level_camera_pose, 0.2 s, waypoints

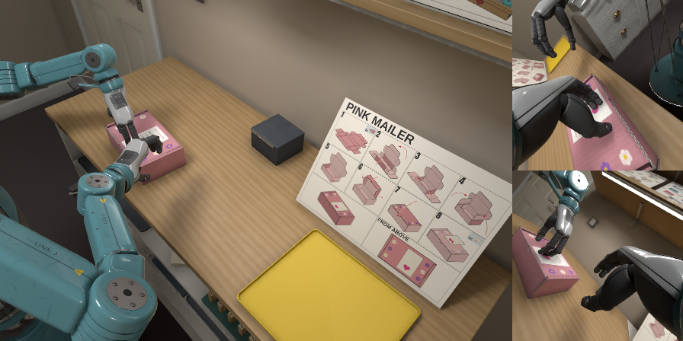R -259 665 683, 18 82 54, 25 -57 78, 55, tips 15 12 124, 21 82 125, 4 81 125. L -373 725 855, -9 99 12, -60 -15 78, 41, tips 15 -19 124, 21 -75 126, 4 -75 126. Base. Camera 1630, 0 71 70, 100 0 0
R435666421518582554525443578055t500500500i500500500m500500500 L407681464491599512440485578041t500500500i500500500m500500500 B500500500

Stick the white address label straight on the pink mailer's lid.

R435666421518582554525443578054i500501500 L406682464491599512439485578043i499500500
